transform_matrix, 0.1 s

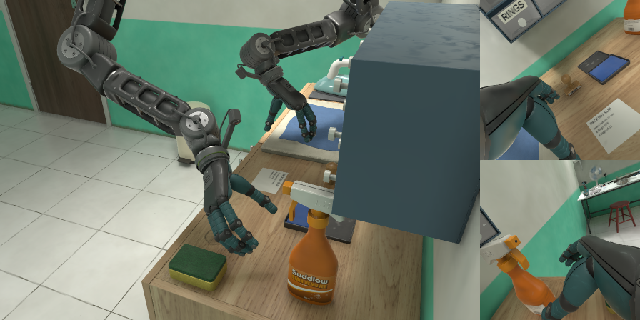R 512 129 124, 19 80 -57, 97 -23 0, 86, tips 15 -3 124, 21 97 125, 4 97 125, -12 98 122. L 115 143 107, 4 -2 -100, -35 -94 0, 96, tips 15 12 123, 21 -106 124, 4 -106 125, -13 -107 122. Camera 1013 197 550, -84 -17 -51, -19 98 -2
right matrix: 0.129 0.973 0.192 0.512 0.558 -0.231 0.797 0.129 0.820 0.004 -0.573 0.124; gripper: 0.086; thumb: 0.015 -0.003 0.124; index: 0.021 0.097 0.125; middle: 0.004 0.097 0.125; ring: -0.012 0.098 0.122
left matrix: 0.934 -0.354 0.041 0.115 -0.353 -0.935 -0.016 0.143 0.044 0.000 -0.999 0.107; gripper: 0.096; thumb: 0.015 0.012 0.123; index: 0.021 -0.106 0.124; middle: 0.004 -0.106 0.125; ring: -0.013 -0.107 0.122

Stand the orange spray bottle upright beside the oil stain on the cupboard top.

right matrix: 0.129 0.973 0.192 0.521 0.555 -0.231 0.799 0.155 0.822 0.004 -0.570 0.113; gripper: 0.074; thumb: 0.015 0.003 0.124; index: 0.021 0.090 0.125; middle: 0.004 0.093 0.125; ring: -0.012 0.093 0.122
left matrix: 0.935 -0.352 0.041 0.115 -0.351 -0.936 -0.015 0.143 0.044 0.000 -0.999 0.107
